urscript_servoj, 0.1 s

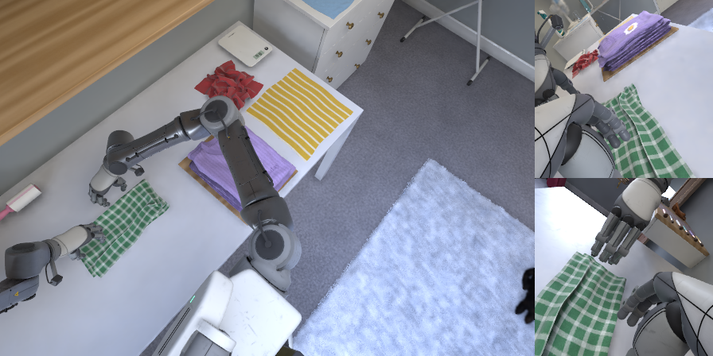R joints 78 47 -90 92 110 -37 -38, 656 -81 108, 0 0 -100, 9 100 0, 53, tips 13 16 134, 25 85 136, 6 86 135, -11 87 132. L joints 97 47 -134 105 17 10 62, 566 83 108, 0 0 -100, -9 100 0, 54, tips 13 -16 134, 25 -86 135, 6 -86 135, -12 -86 131. Torso joints 713. Base. Camera 51 -51 1250, 21 -36 -91, -75 -66 9
servoj([1.3620, 0.8165, -1.5696, 1.6138, 1.9216, -0.6408, -0.6547]) # right
rq_move(124) # right
set_thumb([0.013, 0.016, 0.134]) # right
set_index([0.025, 0.085, 0.136]) # right
set_middle([0.006, 0.086, 0.135]) # right
set_ring([-0.011, 0.087, 0.132]) # right
servoj([1.6927, 0.8287, -2.3353, 1.8325, 0.2980, 0.1764, 1.0889]) # left
rq_move(123) # left
set_thumb([0.013, -0.016, 0.134]) # left
set_index([0.025, -0.086, 0.135]) # left
set_middle([0.006, -0.086, 0.135]) # left
set_ring([-0.012, -0.086, 0.131]) # left
set_torso([0.713])
set_base([0.000, 0.000, 0.0000])

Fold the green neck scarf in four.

servoj([1.3498, 0.7885, -1.5593, 1.5954, 1.9202, -0.6412, -0.6704]) # right
rq_move(123) # right
set_thumb([0.013, 0.015, 0.134]) # right
set_index([0.025, 0.086, 0.136]) # right
set_ring([-0.011, 0.086, 0.132]) # right
servoj([1.6751, 0.7990, -2.3090, 1.8248, 0.3025, 0.1605, 1.0894]) # left
rq_move(122) # left
set_base([0.000, 0.000, 0.0001])
